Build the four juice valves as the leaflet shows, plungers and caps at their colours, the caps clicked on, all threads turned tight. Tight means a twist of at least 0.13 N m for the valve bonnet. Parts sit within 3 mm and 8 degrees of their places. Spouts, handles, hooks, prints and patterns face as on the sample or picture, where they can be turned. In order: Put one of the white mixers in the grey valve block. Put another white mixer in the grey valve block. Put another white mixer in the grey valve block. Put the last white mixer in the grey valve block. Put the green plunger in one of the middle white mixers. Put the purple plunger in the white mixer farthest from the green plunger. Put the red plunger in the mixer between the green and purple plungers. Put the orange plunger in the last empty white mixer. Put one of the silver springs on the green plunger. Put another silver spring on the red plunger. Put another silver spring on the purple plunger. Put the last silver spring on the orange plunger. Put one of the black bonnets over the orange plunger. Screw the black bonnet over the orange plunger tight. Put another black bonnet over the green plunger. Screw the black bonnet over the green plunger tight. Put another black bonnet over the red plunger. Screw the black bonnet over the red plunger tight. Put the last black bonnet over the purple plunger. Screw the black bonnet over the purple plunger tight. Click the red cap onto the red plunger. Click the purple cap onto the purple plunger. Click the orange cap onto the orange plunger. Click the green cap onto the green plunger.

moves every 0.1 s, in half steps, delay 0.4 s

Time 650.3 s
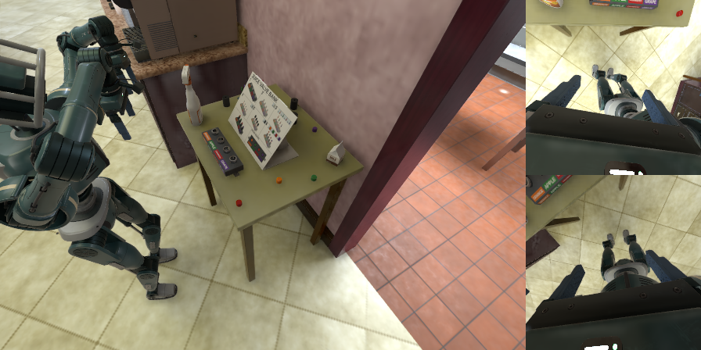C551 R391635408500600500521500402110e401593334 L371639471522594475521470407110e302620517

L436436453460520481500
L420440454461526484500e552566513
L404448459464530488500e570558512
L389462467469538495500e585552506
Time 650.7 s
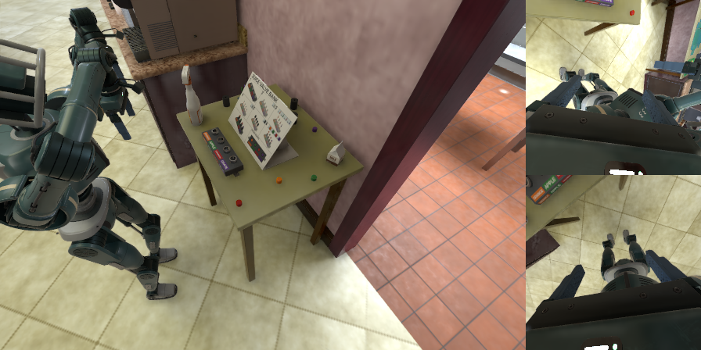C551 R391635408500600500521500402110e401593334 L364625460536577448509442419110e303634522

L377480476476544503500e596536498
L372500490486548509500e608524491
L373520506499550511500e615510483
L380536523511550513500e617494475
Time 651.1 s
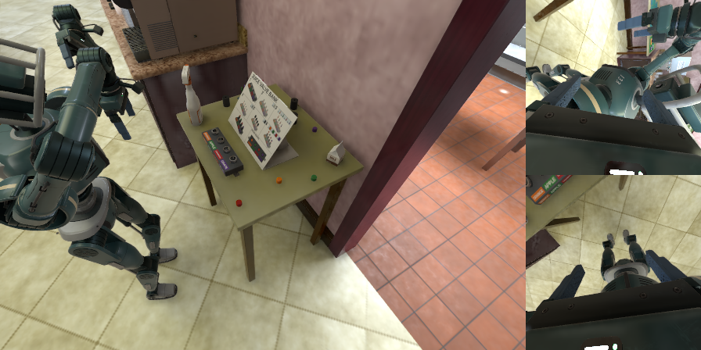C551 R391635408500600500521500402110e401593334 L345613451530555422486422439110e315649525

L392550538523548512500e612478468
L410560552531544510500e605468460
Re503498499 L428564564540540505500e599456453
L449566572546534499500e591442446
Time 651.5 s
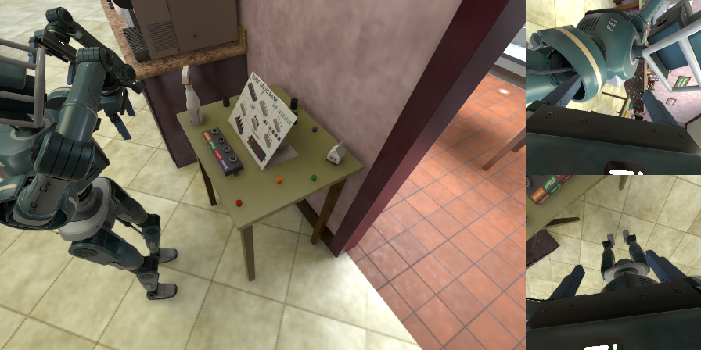C551 R391635408500600500521500402110e401593334 L317614450497550413471416453110e338654524

L469564576548528494500e581434441
L488556579550522490500e568432439
L502548578551518488500e553432437
L515538575549514485500e544434437
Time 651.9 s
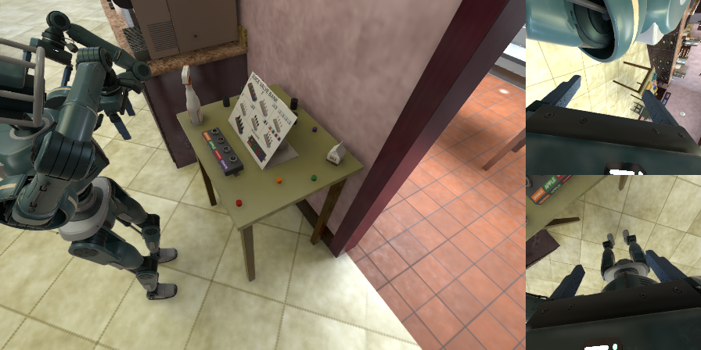C551 R391635408500600500521500402110e401592334 L299627462470569434459428444110e361648515

L525528569546510481500e535434437
L529520560542506479500e524438441
L531510552536504478500e516444448
L530504545531504480500e509450453
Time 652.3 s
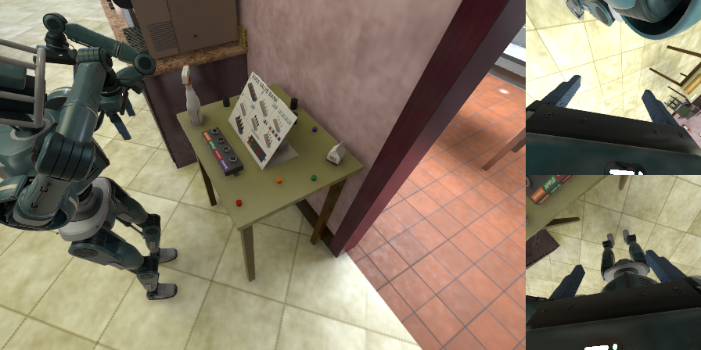C551 R391635408500600500521500402110e401593334 L298640481470592473443460428110e378630499

L528500537527502483500e506460458
L525498529522502484500e504468466
L518496521515502488500e502476474
L511496513511500492500e500484482
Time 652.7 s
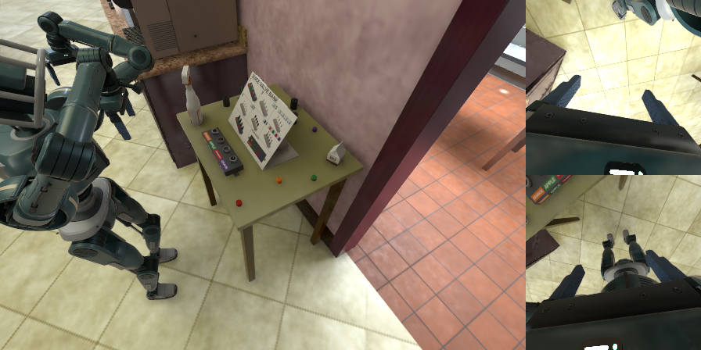C551 R391635408500600500521500402110e401593334 L304643493485599501436491423110e382617487

L505498507e500492491
hold
hold
hold
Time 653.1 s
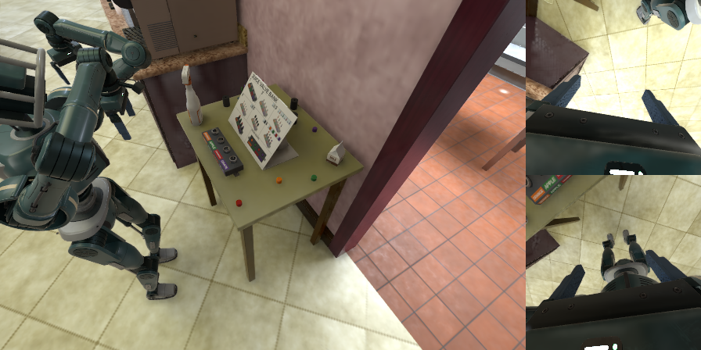C551 R391635408500600500521500402110e401593334 L308642497494599514436507424110e383612481

hold
B499501499
B498503496
L500500500 B496506492
B494509488
B492511484
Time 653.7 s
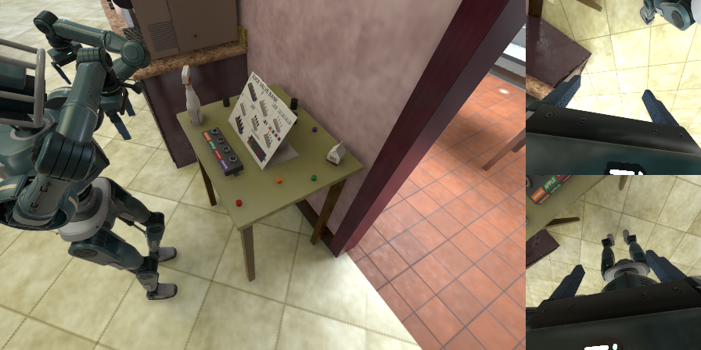C551 R391635408500600500521500402110e401593334 L309642498494599515436508424110e383611481

B490513481
B489516478
B488519474
B486521471
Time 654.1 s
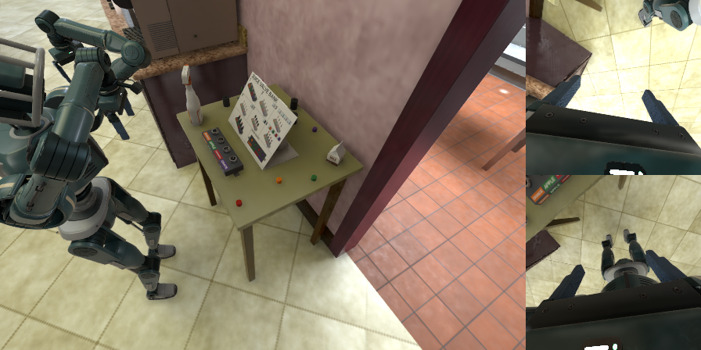C551 R389635408500600500519500402110e398593335 L309642500495599515434508425110e383611481

B484523468
B483525465
B482528462
B480530459
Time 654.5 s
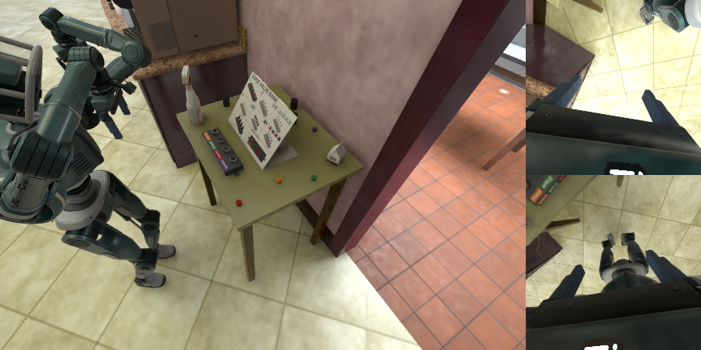C551 R383635410500600500511500401110e384593336 L311642508496599515428508431110e383611483

B479531457
B478532455
B478534453
B477536451
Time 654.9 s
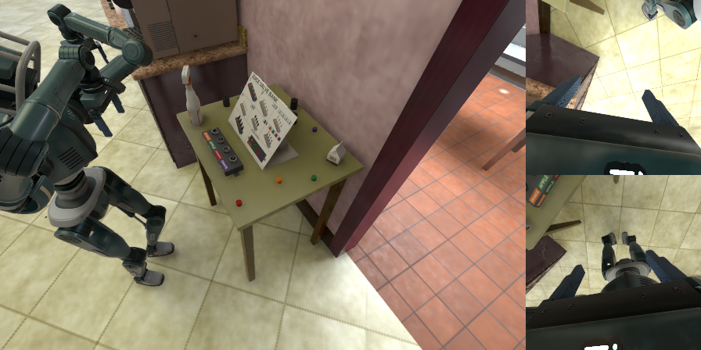C551 R376635412500600500501500400110e372593338 L314642516497599516422508438110e383611485

B476537449
B475538448
B474539447
B474540446
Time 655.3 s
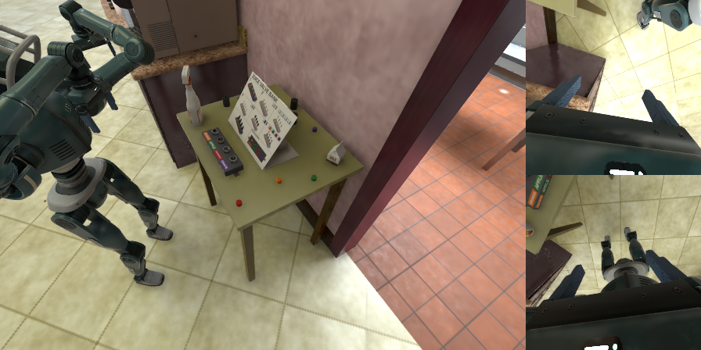C551 R366635417500600500486500401110e347593346 L320642530500599516413508451110e384611489

B474540445
B474541445
B474541445
B474540445
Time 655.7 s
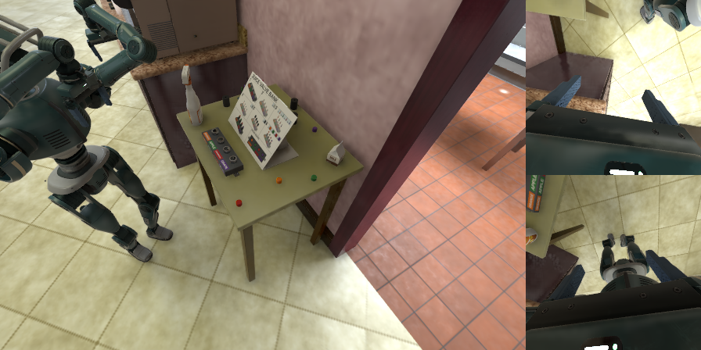C551 R357635424500600500472500404110e331593354 L328642542502599516407508463110e385611492

B474540445
B474540445
B475540446
B475539447
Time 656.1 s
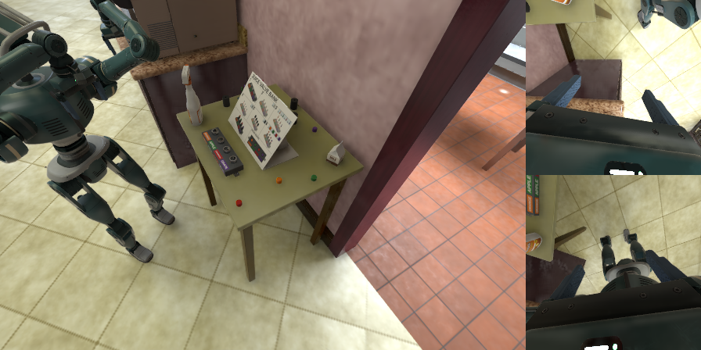C551 R347635435500600500454500411110e306593373 L341642556505599515402508482110e388611496

B475538448
B476536450
B477535452
B478534454
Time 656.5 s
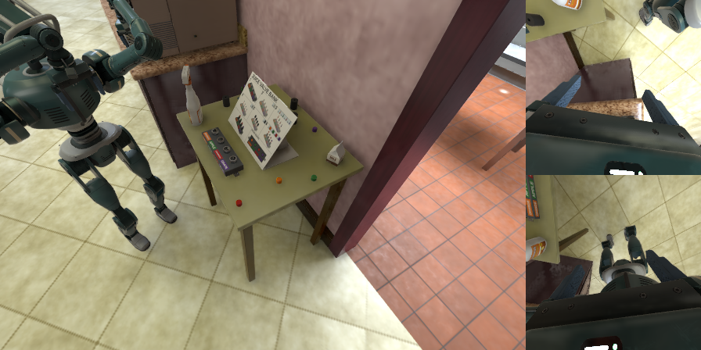C551 R340635445500600500440500420110e290593392 L355642566507599514400508499110e391611499

B479532455
B480530458
B481529461
B482527463
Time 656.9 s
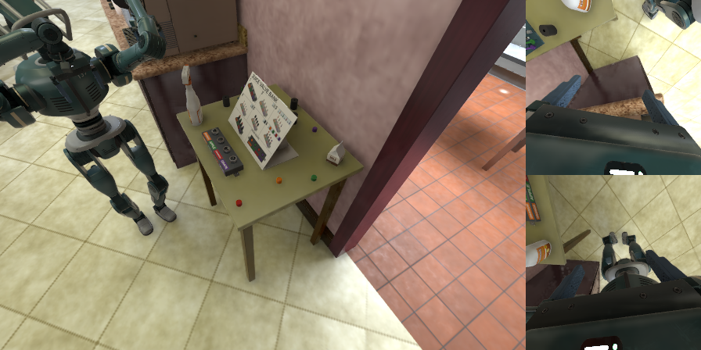C551 R336635454500600500429500429110e280593406 L366642572509599513401508512110e393611500

B483524466
B485522469
B486520472
B488518475
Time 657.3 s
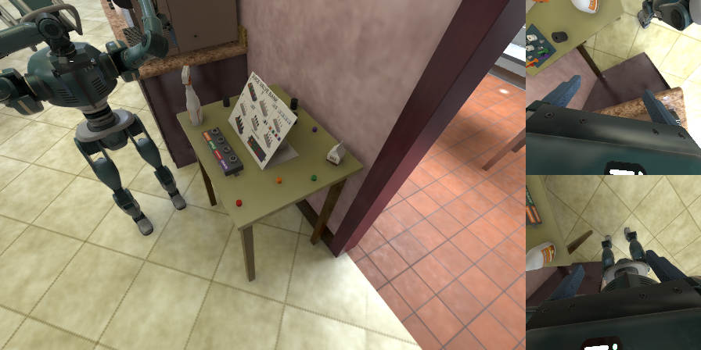C551 R333635464500600500421500439110e271593423 L379642576511599512403508525110e395611502

B490515479
B491513483
B493510486
B495507489
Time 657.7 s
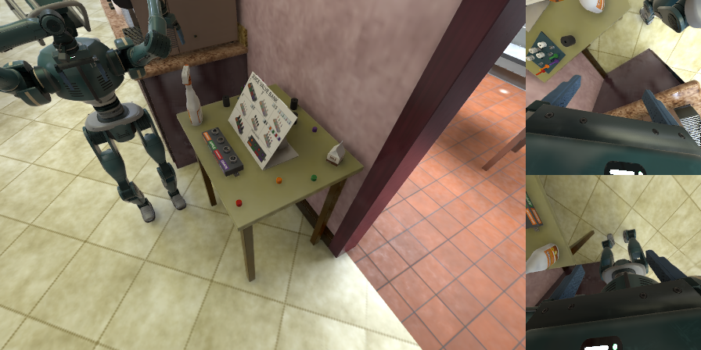C551 R331635471500600500415500447110e266593436 L388642579512599510406508534110e397611503

B496505493
hold
hold
hold
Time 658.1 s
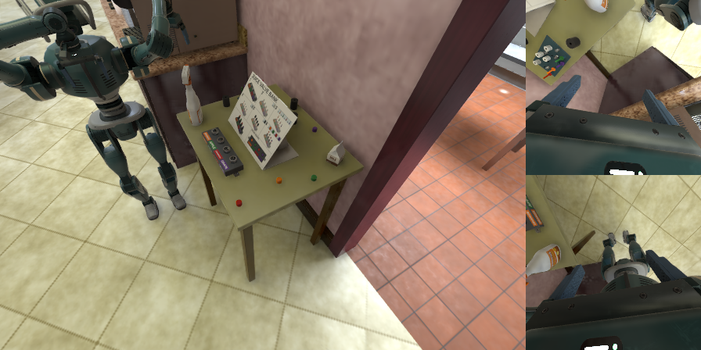C551 R331635476500600500412500452110e263593445 L394642580512599510409508540110e399611503

hold
hold
hold
E504500
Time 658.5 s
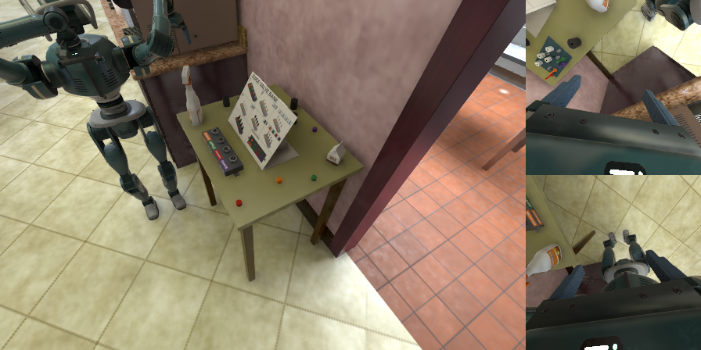C551 R331635476500600500412500453110e263593446 L395642580513599509409508541110e399611504

E523502
E554504
E587507
E609509
E615509
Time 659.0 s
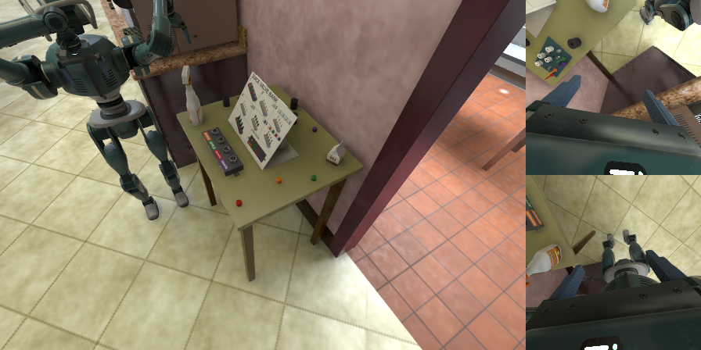C551 R331635476500600500412500453110e263593446 L395642580513599509409508541110e399611504

E602508
E573506
hold
hold
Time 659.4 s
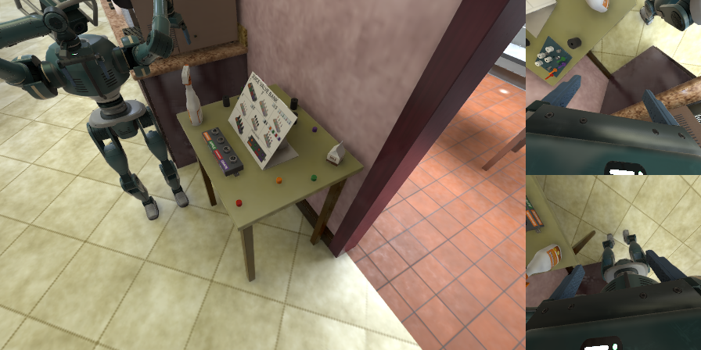C551 R331635476500600500412500453110e263593446 L395642580513599510409508541110e399611504

hold
hold
hold
hold
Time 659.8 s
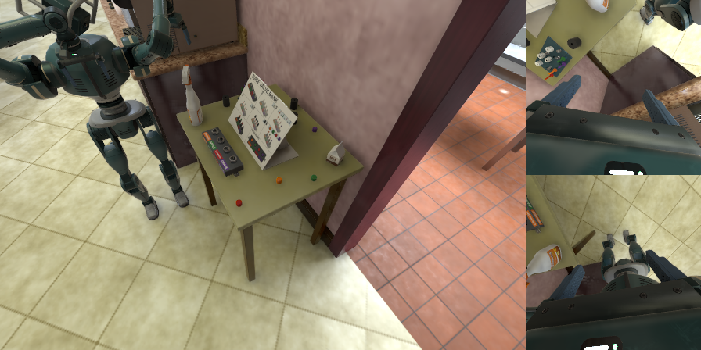C551 R331635476500600500412500453110e263593446 L395642580513599510409508541110e399611504

hold
B499502498
B495508492
B491516484
B486524476
B484529472
B483530470
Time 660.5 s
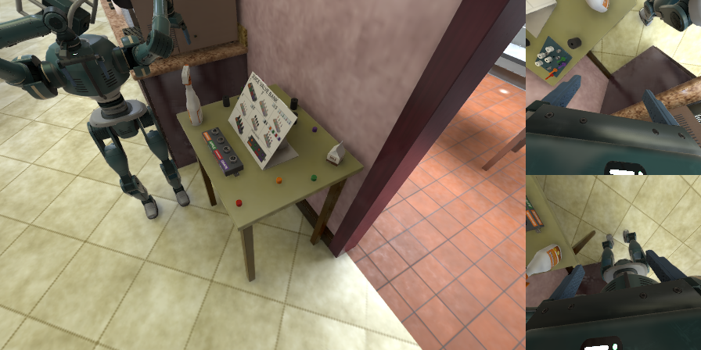C551 R331635476500600500412500453110e263593446 L395642580513599510409508541110e399611504

B484529471
B486525475
B489518481
B494510489
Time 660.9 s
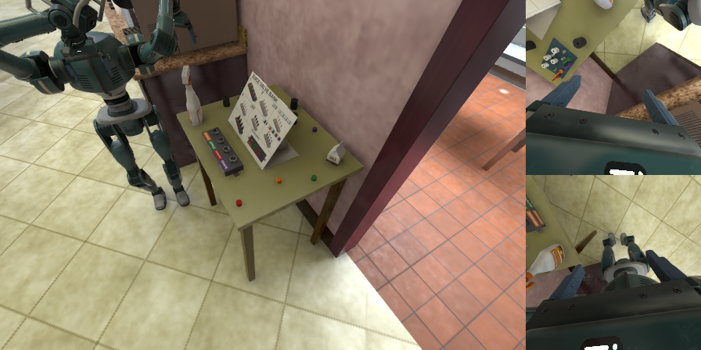C551 R333635485500600500408500460110e263593462 L405642583513599508412508548110e404611507

hold
hold
hold
hold
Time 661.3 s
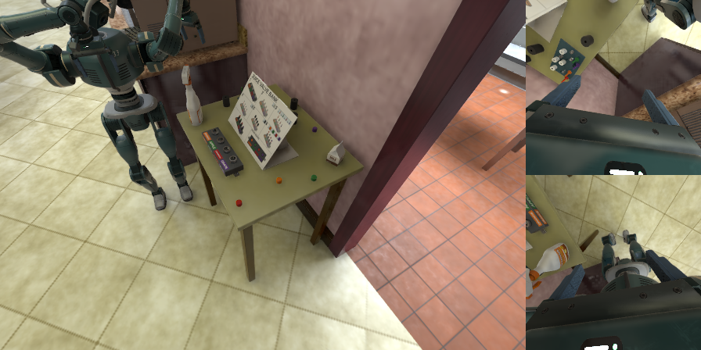C551 R336635491500600500406500466110e264593471 L414642584514599508416508553110e407611508

hold
hold
hold
hold
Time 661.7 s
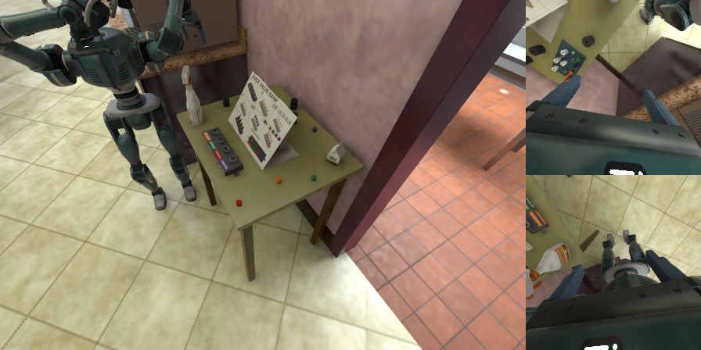C551 R336635491500600500406500467110e264593472 L415642584514599508416508554110e407611508

L503500503500498500500
L509502510499494504500e506496509
L518506522500488508500e512490515
L528510534501480510500e519486524
L541516543499474511500e526480534
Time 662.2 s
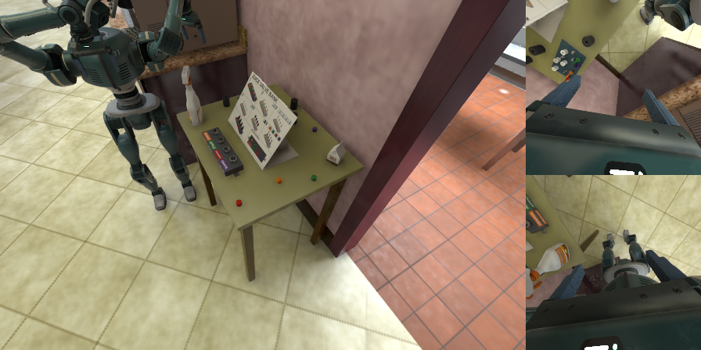C551 R336635491500600500406500467110e264593472 L415642584514599508416508553110e407611508

L555526549499470513500e528478544
L568538552499468513500e532478549
L579554549499468511500e534480557
L594570541496468507500e536482563
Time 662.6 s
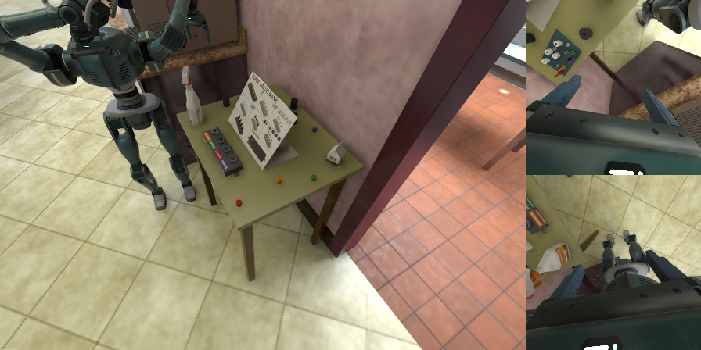C551 R336635491500600500406500467110e264593472 L421644591505600508409501541110e411608514

L605584528494468502500e535486567
L610594510491468498500e533490568
L615598488486468493500e530492566
L613596467483468490500e528496565
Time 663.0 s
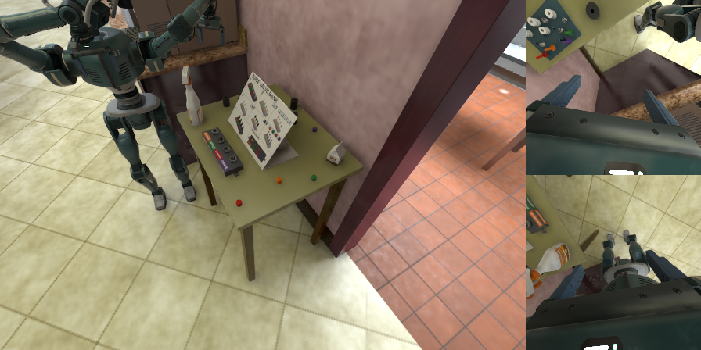C551 R336635491500600500406500467110e264593472 L436653601495600507402493521110e417605523

L609590450480468489500e524500560
L601578438478470489500e521504554
L590562432477472490500e517506547
L574546437479476491500e513506540
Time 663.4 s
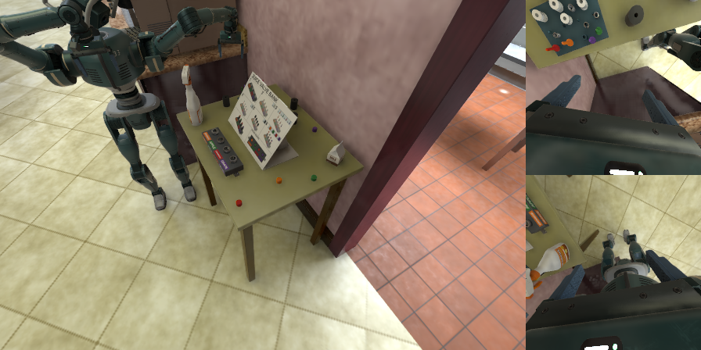C551 R336635491500600500406500467110e264593472 L460674601495600497400495497110e425603538

L558530445481480493500e508504531
L539518459486484493500e505504519
L521508478493492496500e503502510
L508502492498498499500
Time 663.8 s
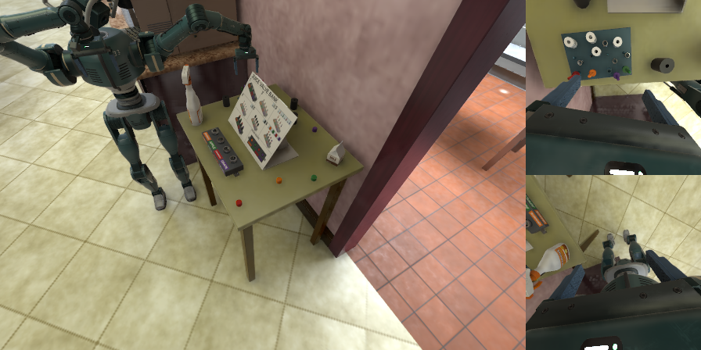C551 R336635491500600500406500467110e264593472 L483691586505598479403499474110e430604552

hold
hold
L500502500500502500500
L498508494502510499500
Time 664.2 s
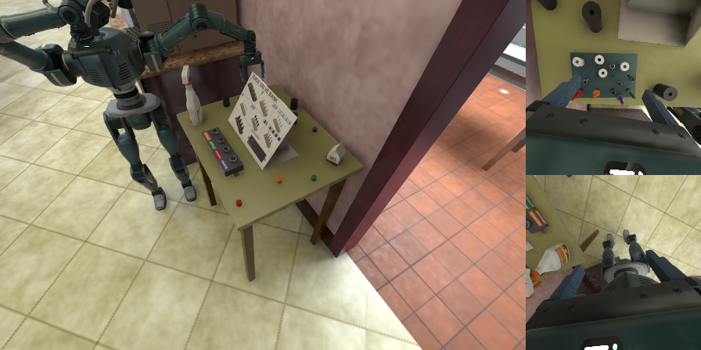C551 R336635491500600500406500467110e264593472 L489693580510596473406500467110e431605555

L496516486502520499489
L495524481502526499500
L494528477504530499478
L494528477504530499500
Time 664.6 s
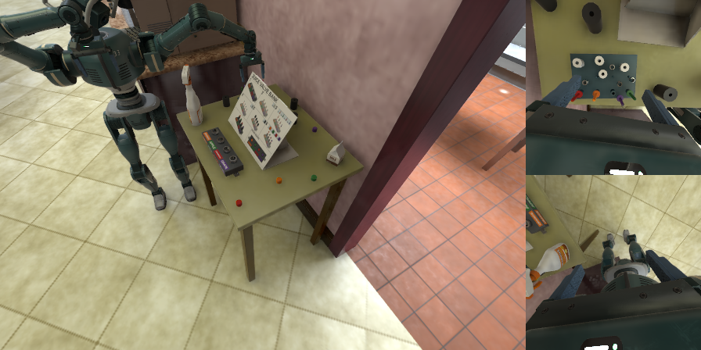C551 R336635491500600500406500467110e264593472 L488694579509596473405500470110e431605555

L494526477502530501480
L494528477502532501500
L494530477502532499481
L496532476500530500500
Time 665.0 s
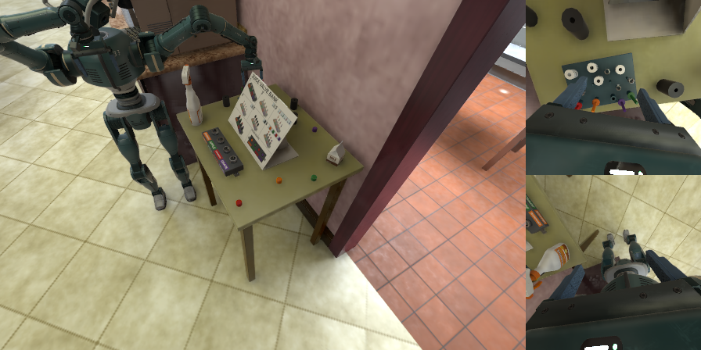C551 R336635491500600500406500467110e264593472 L487700575504596474400501491084e433607554

L496534476500530500481
L495534483500524500500
L497528488500516500500
L498516494500508500500
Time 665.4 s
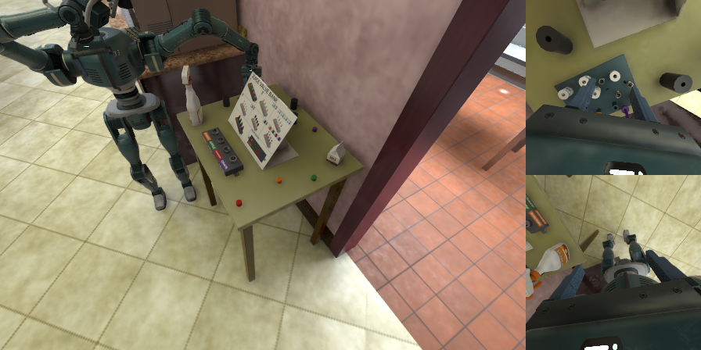C551 R336635491500600500406500467110e264593472 L486705570498597475401501512057e434609553

hold
hold
hold
hold
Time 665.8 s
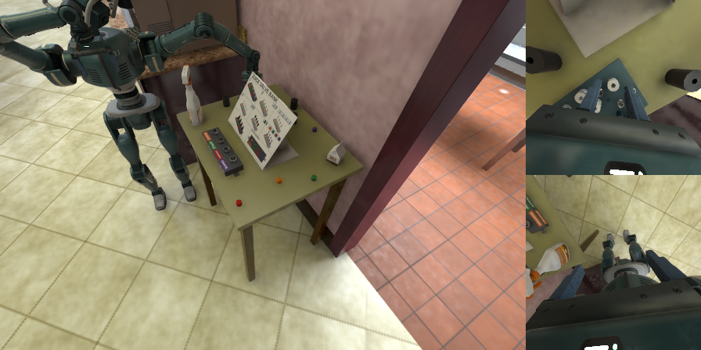C551 R336635491500600500406500467110e264593472 L485712567494597475404501528042e436613553

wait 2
L499514502
L497530505
L499534504
L501530504
L500518500
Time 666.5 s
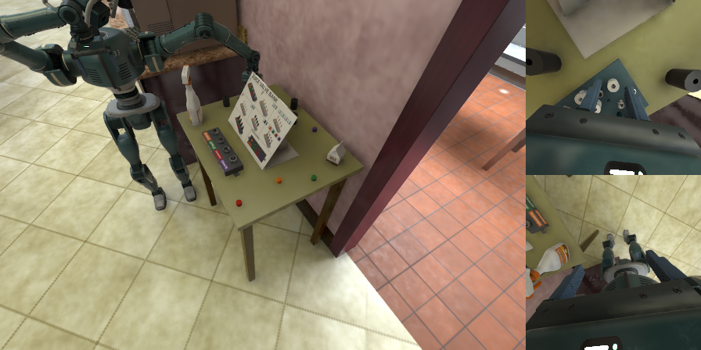C551 R336635491500600500406500467110e264593472 L485712567494597475404501528042e436613553

hold
hold
L501500502500500500478
hold
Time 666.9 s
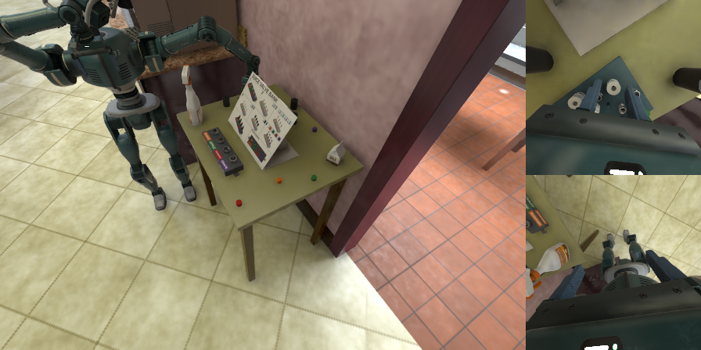C551 R336635491500600500406500467110e264593472 L485719567493597475404501528042e438617555

hold
hold
hold
hold
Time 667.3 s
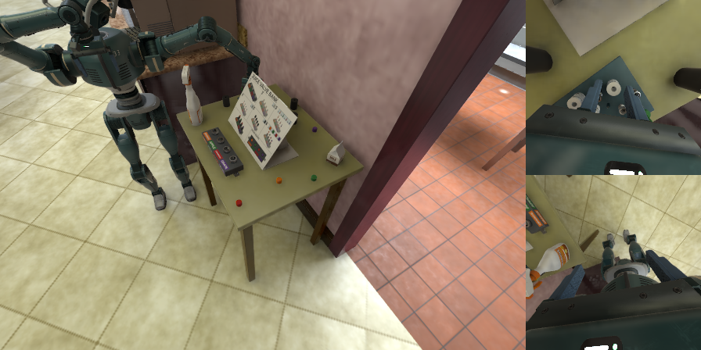C551 R336635491500600500406500467110e264593472 L485719567493597475404501528035e438618555

L500500500500500500496
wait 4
L496482499
L489462497e484466494
L464450489500498500500
L436446484500494500500
L414446480500492500500
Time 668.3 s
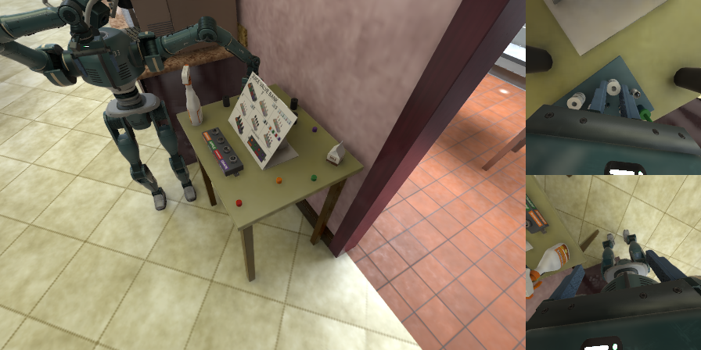C551 R336635491500600500406500467110e264593472 L485719567493597475404501528022e438618555

L404450476501492502500
L403454470501492502500
L408456457501492502500
L421458436501490502500e420448455
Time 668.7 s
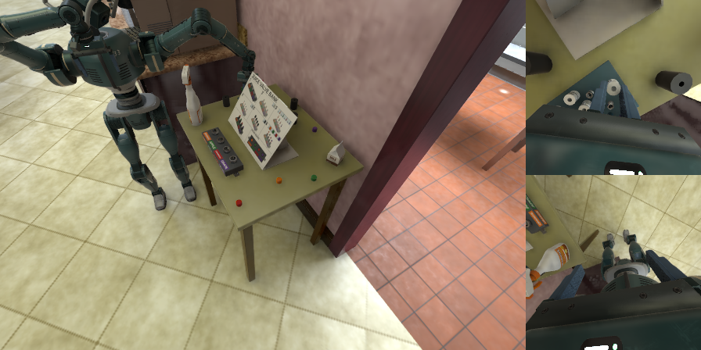C551 R336635491500600500406500467110e264593472 L478710566495597475403501526022e432607552

L435462418501490502500
L453468403501490502500
L471472394500490500500
L484476388498490501500
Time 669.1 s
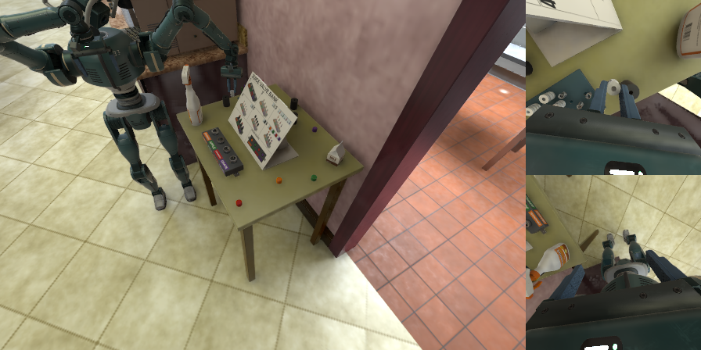C551 R336635491500600500406500467110e264593472 L457699559497597475402502520022e417591543

L493478388498490501500
L501480388498490501500e449514449
L505484387498492501500e459518455
L507486388498492501500e465524455
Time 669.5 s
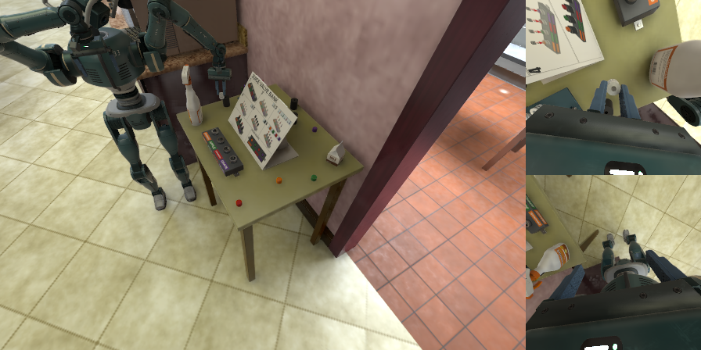C551 R336635491500600500406500467110e264593472 L446691538499597475401501512022e398586529

L510488390500492500500e472528458
L510494392500492500500
L509500396498492501500
L509508402498492501500
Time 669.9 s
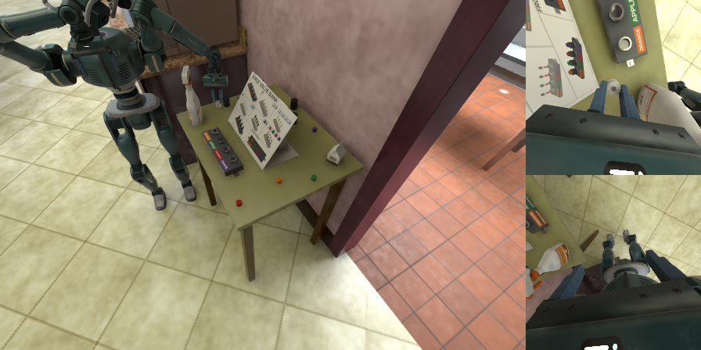C551 R336635491500600500406500467110e264593472 L445687513500597475400501505022e386589517

L508518413498492501500
L505526441
L502530468
L501518489499498498500
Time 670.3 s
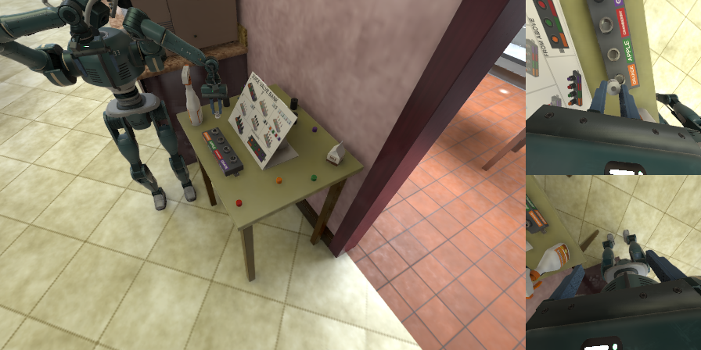C551 R336635491500600500406500467110e264593472 L447685489501597475400501499022e381596508

L502506499
L501500502500500500500
hold
hold
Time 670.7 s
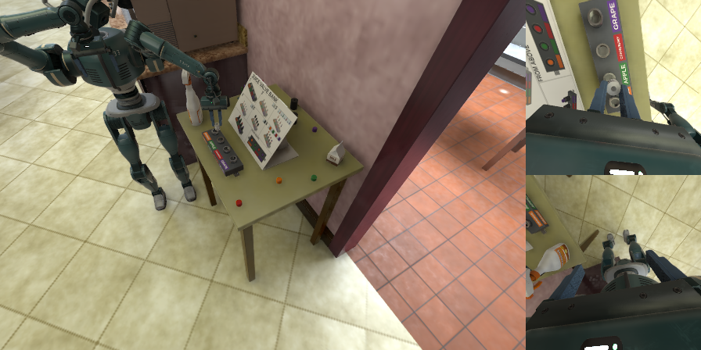C551 R336635491500600500406500467110e264593472 L448690475501597475400500495022e382603502

hold
hold
L501516502
L502532501e516508498
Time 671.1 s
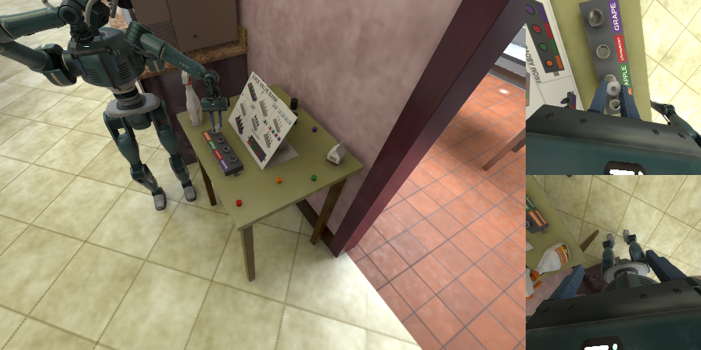C551 R336635491500600500406500467110e264593472 L448691475502597475400501494022e382604502

L504548501e516520491
L505554503e509536481
L505554503e509542479
L505548503e505538480
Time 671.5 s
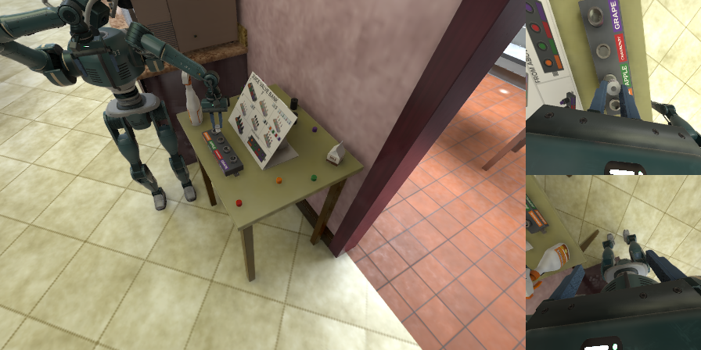C551 R336635491500600500406500467110e264593472 L448695475502597475400500495022e383605501

L503536503e502532483
L500522500e497522488
L500516500
hold
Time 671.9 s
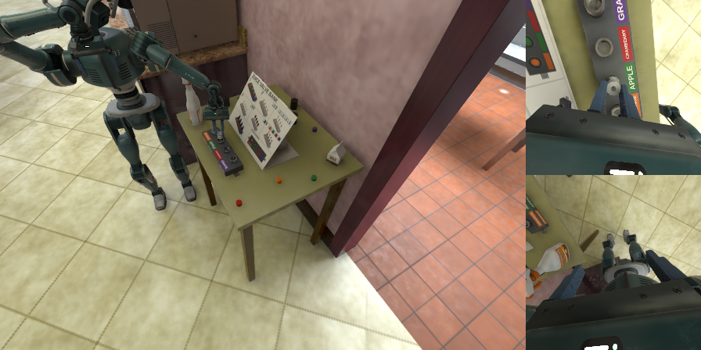C551 R336635491500600500406500467110e264593472 L449705475502597475400500495022e385611498

hold
L500506500
L500496500
L499482498
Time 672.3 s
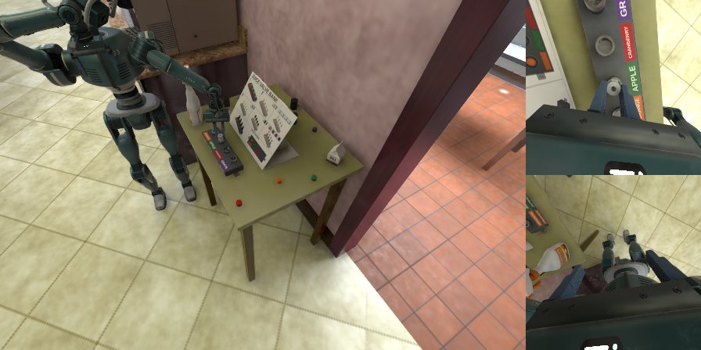C551 R335635492500600500406500467110e264593472 L449707475503596474400501495022e385615496

L498470499
L498468501
L500476500
L500488500
L500496500
